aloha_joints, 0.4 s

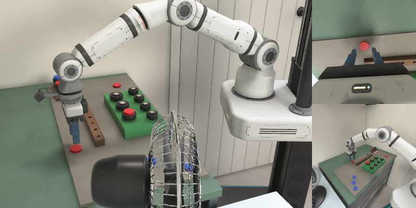R joints -28 56 61 0 63 6, 681 326 67, 0 0 -100, 37 -93 0, 47. Torso joints 463. Camera 423 1285 658, 1 -89 -45, -100 -1 1
[-0.484, 0.981, 1.060, -0.001, 1.098, 0.106, 0.43, 0.463]

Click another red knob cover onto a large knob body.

[-0.482, 0.989, 1.063, -0.001, 1.083, 0.104, 0.43, 0.463]
